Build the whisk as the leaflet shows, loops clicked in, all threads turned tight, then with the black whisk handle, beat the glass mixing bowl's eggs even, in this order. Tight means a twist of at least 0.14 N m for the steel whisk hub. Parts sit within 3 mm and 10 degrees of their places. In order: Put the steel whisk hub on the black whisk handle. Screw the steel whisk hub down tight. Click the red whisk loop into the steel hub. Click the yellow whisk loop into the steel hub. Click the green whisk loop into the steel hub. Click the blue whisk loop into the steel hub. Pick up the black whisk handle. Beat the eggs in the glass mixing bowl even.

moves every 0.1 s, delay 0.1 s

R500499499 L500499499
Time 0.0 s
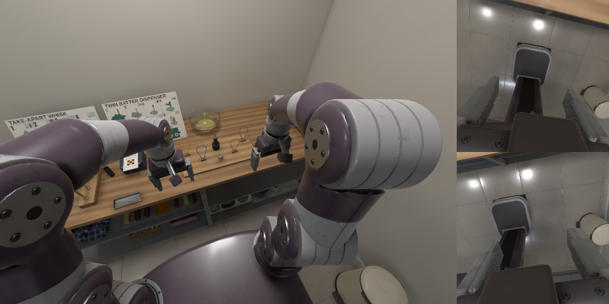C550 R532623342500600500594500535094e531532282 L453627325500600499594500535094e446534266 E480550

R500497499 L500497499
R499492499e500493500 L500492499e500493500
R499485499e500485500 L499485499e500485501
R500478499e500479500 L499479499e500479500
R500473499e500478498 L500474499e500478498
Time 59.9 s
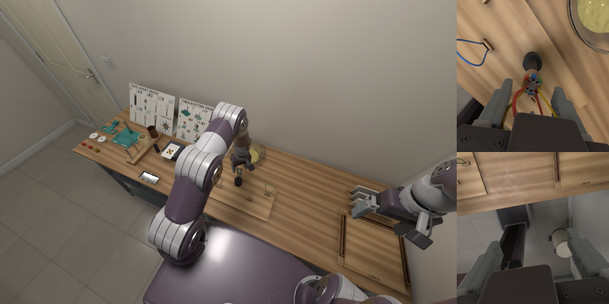C552 R599623287500600500591500459094e555533244 L511699378499600503595500533058e497581344 E524552

L499504498500500500522
L499503498
hold
hold
hold
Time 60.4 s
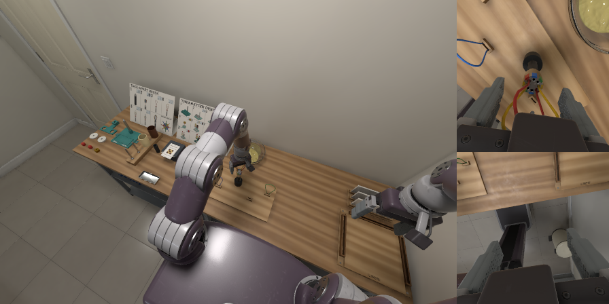C552 R599623287500600500591500459094e555533244 L511700378499600503595500532080e497582345 E524552

hold
hold
L499489499
L499475499
L499459499
L502450498500501500500
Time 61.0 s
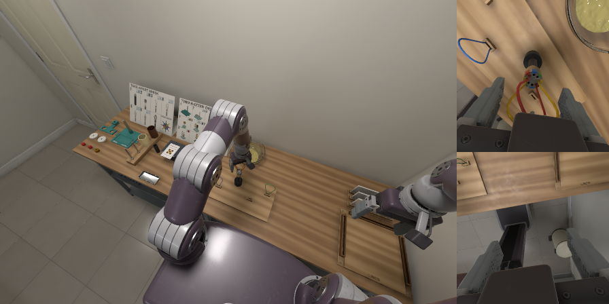C552 R599623287500600500591500459094e555533244 L511691377499600503595500532080e496575341 E524552

L513451493499505500500
L527461487498510500500
L541480480498516500500
L550499477498520500500
L551517475498523500500
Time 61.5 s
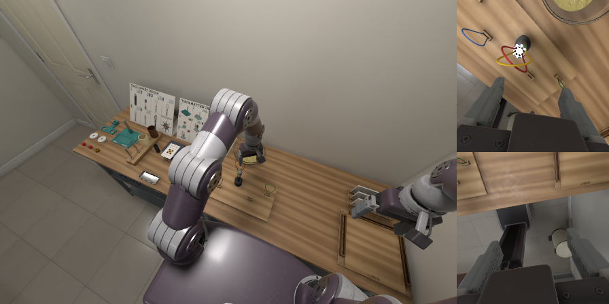C552 R599623288500600500591500459094e556533244 L524676372500600501599500516080e499565334 E524552

L549528477499524500500
L542538479499523499500
L535544482500522499500
L529545484500521499500
L525541487500518499500
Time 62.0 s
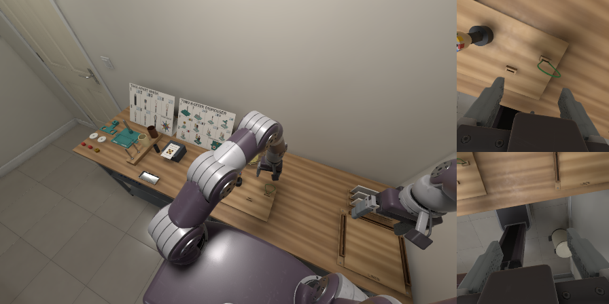C552 R599623287500600500591500459094e555533244 L547696361499600500596501471080e518583331 E524552

L517530491500513499500
L510519494500508499500
L504508497
hold
hold
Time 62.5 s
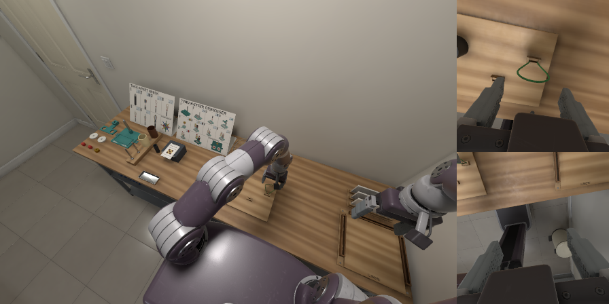C552 R598623287500600500591500459094e555533244 L552705359499600499591501459080e522592330 E524552

hold
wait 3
L498499500
hold
hold
hold
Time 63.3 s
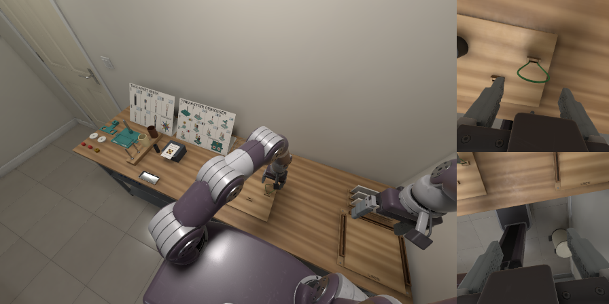C552 R599623287500600500591500459094e555533244 L552705359499600499591500459080e522592330 E524552

L500509500
L500521502499501500500
L500533502498501501500
L500539502
L499538500
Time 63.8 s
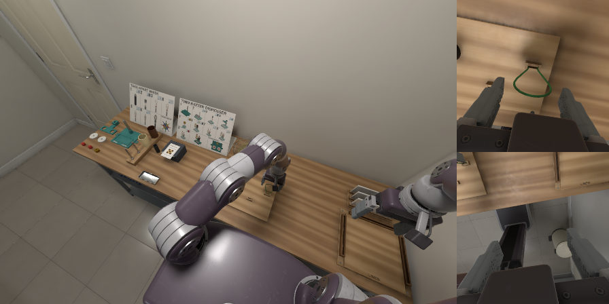C552 R599623287500600500591500459094e555533244 L553715360498600497591501459080e523600332 E524552

L498532499
L498523499
L498517499
L499509499
L499503499
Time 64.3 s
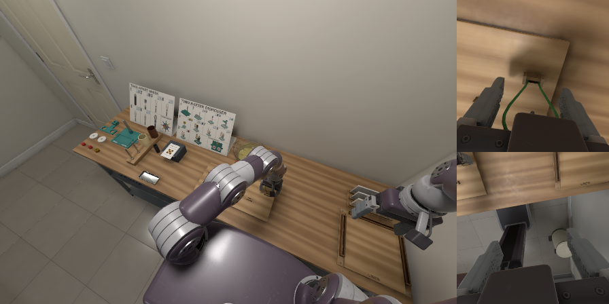C552 R599623287500600500591500459094e555533244 L553729360498600497591501459080e524617332 E524552

hold
L499499500500500500460
L499499500500500500460
L498499499500500500460
L498499499500500499490
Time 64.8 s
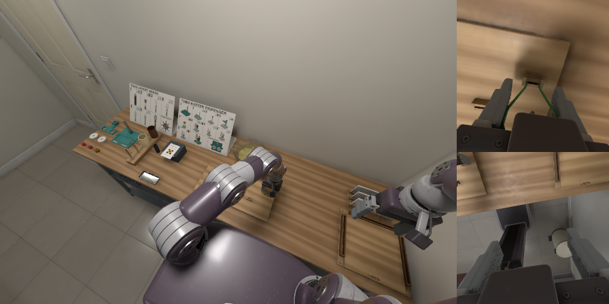C552 R599623287500600500591500459094e555533244 L553730360498600497591501459058e524617332 E524552

L499499499500500499490
L499499500500500500490
hold
hold
hold
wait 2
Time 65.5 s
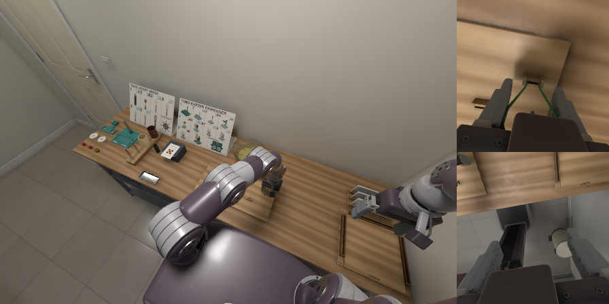C552 R599623287500600500591500459094e555533244 L553730360498600497591500459058e523617332 E524552

L499485500500499500500
L498468501500497500500
L493450503500486500500
L488440504500475500500
L486435504500470501500
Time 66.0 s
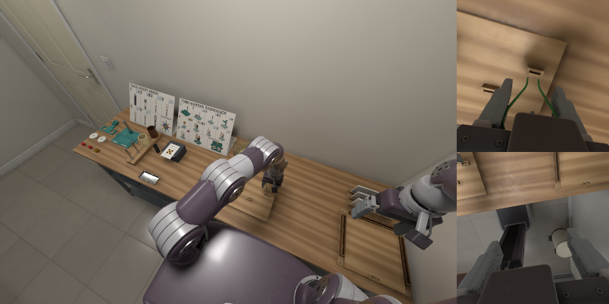C552 R598623287500600500591500459094e555533244 L550711361500600498597500477058e521598333 E524552

L485434504500468501500
L484433505500467501500
L484434506500468501500
L479435508500466501500
L472440511500463501500
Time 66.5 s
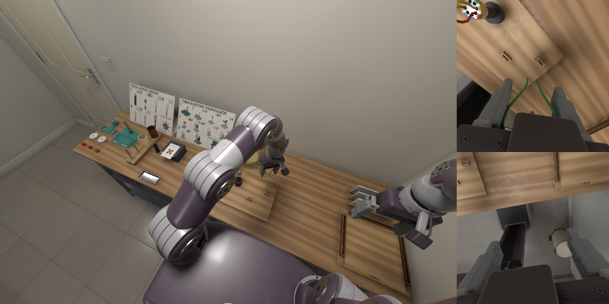C552 R599623287500600500591500459094e555533244 L544681364500600500596500528058e514575330 E524552

L459454516500461501500
L448471521500462501500
L443487524500465501500
L445497523500470501500
L458502517500479501500
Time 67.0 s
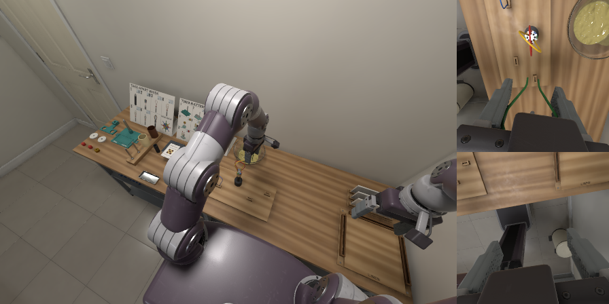C552 R599623287500600500591500459094e556533244 L518664375500600500555500584058e495559331 E524552

L473501510501486501500
L488500504501493501500
L496499500
hold
hold
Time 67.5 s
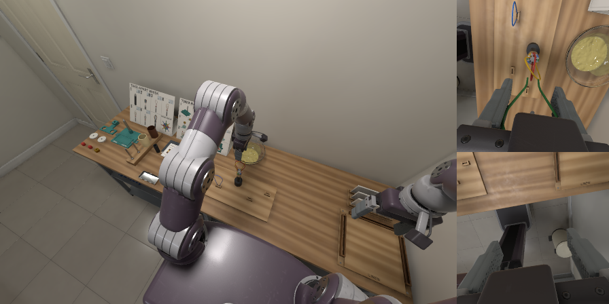C552 R599623287500600500591500459094e555533244 L511665378499600501543500590058e491559332 E524552

L499511499500500501500
L498524499500499502500
L498534499
L499539500
L499542499500500500500
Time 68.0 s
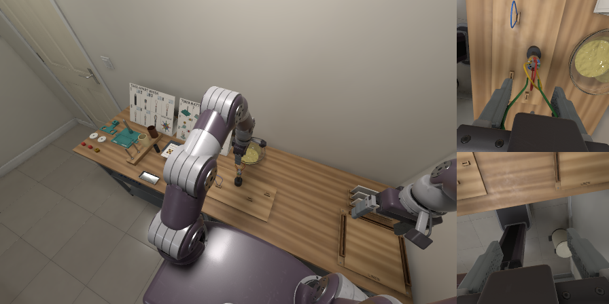C552 R599623287500600500591500459094e556533244 L511676378497600500543501590058e493564336 E524552

L499540499
L499531498
L499520499
L499509499
hold
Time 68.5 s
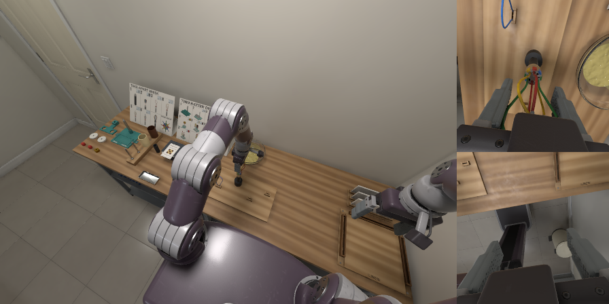C552 R599623287500600500591500459094e555533244 L511692378497600500543502590058e496577342 E524552

hold
hold
L500504500
L501508500
L500510499
L500509499
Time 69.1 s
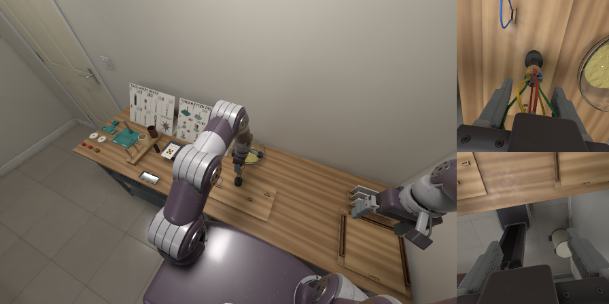C552 R599623287500600500591500459094e555533244 L511694378497600500543502590058e497579343 E524552

L499506499
hold
hold
hold
L500503499
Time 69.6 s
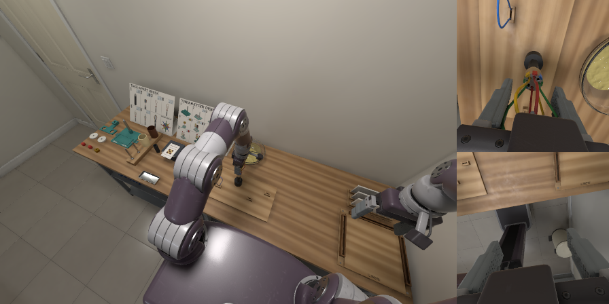C552 R599623287500600500591500459094e555533244 L511697378497600500543501590058e497581344 E524552

L500507500
L499508500
L499509499
L499511498
L498512498500500500500
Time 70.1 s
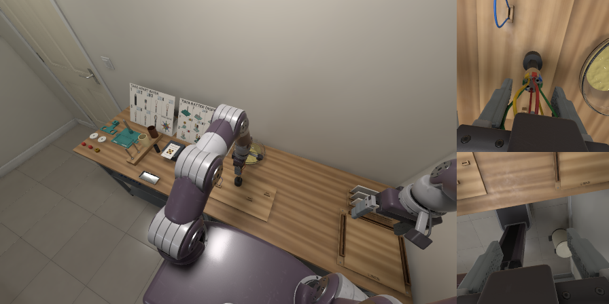C552 R599623288500600501591500459094e556533245 L511699379497600501543501590058e498583345 E524552

L498513498
L498511498
L498507498
L498502498
L498499499
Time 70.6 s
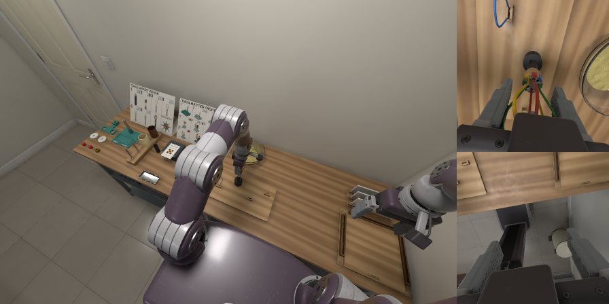C552 R599623288500600500591500459094e556533245 L511699379497600501543500590058e498583345 E524552

L498496499
L499494498
L499494498
hold
hold
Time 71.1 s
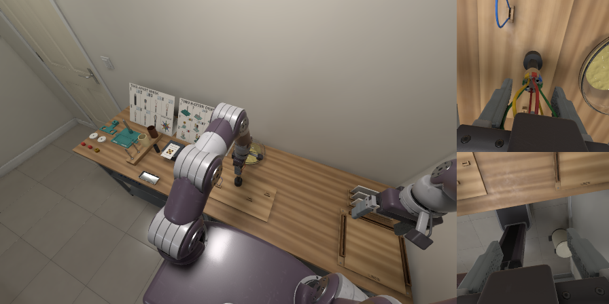C552 R599622287500600500591500459094e555533244 L511698378498600501543500590058e497581343 E524552

hold
L499502499
L499504499500500500522
L499503499
hold
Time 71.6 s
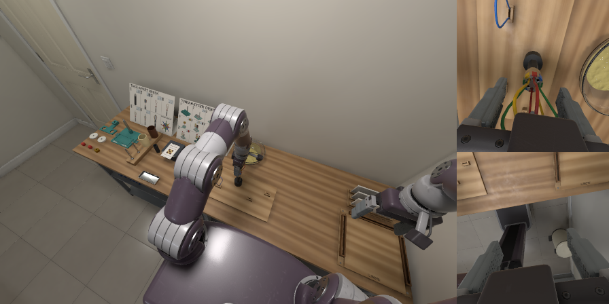C552 R599623287500600500591500459094e555533244 L511699378498600501543500590080e497582344 E524552

hold
hold
hold
L499486499
L499470499
L499452499
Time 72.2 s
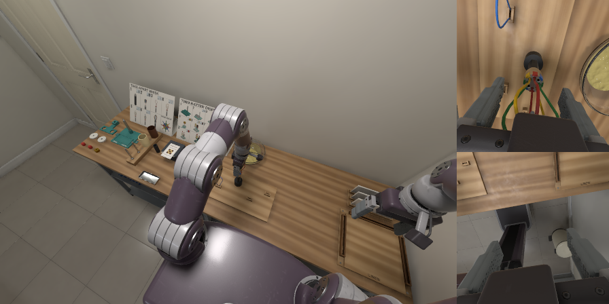C552 R599623287500600500591500459094e555533244 L511697378497600500543501590080e497581343 E524552

L496442498499503500500
L483452496499516500500
L467473494499532500500
L457499493499544499500
L455519492498550499500
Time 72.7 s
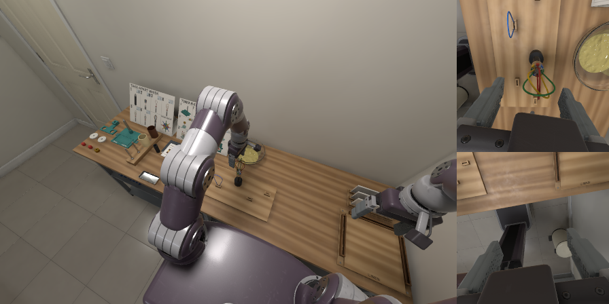C552 R599623287500600500591500459094e555533245 L502675377499600501569500573080e487563337 E524552

L461532493499551500500
L469539494500551501500
L475545495501551501500
L478547495501549501500
L483537495500537501500
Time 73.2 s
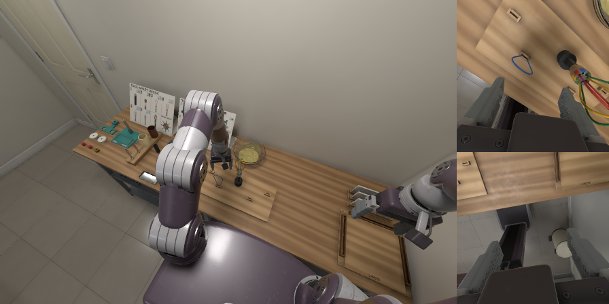C552 R599623287500600500591500459094e556533244 L486692374500600500600500497080e481572343 E524552

L488524496501524500500
L494512498501512500500
hold
hold
hold
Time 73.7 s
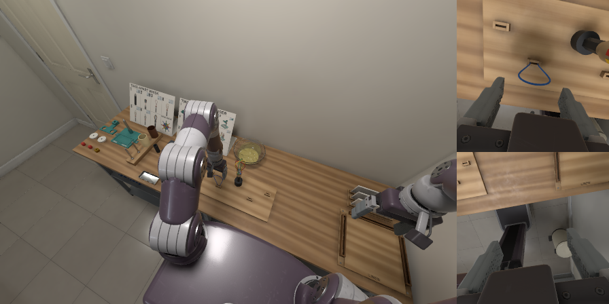C552 R599623287500600500591500459094e556533244 L481704372500600500591500458080e478581348 E524552

hold
hold
L500499499
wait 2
L501509499499500501500
L501521499498500501500
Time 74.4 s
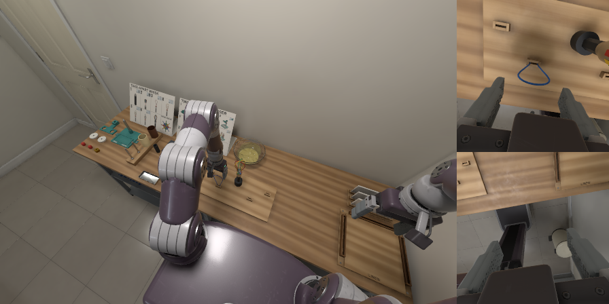C552 R599623287500600500591500459094e556533244 L481704372500600500591500459080e478583348 E524552

L501533499498499501500
L501539499498499501500
L500537499
L499531498
L499524497
